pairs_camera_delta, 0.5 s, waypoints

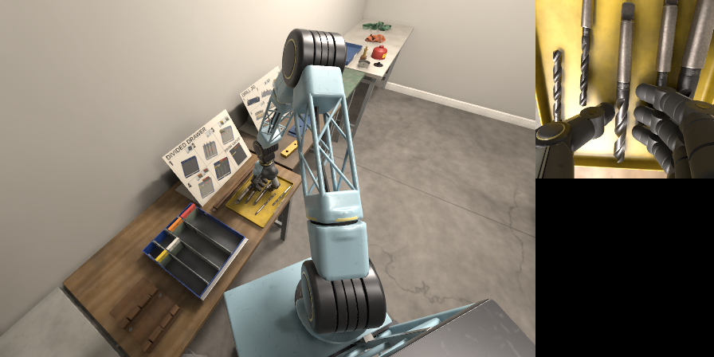R -7 39 1147, 1 63 77, -85 -40 34, 24, tips 0 -25 176, 30 22 178, 0 22 178, -30 22 178. Camera 942, 0 -63 -78

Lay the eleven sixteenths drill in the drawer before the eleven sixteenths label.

position x=+1 y=+2 z=+1 rotation rx=+0.0 ry=+0.1 rz=+0.0 grip=-23 thumb thumb_x=+0 thumb_y=+6 thumb_z=+0 index index_x=+0 index_y=-7 index_z=+0 middle middle_x=+0 middle_y=-7 middle_z=+0 ring ring_x=+0 ring_y=-7 ring_z=+0
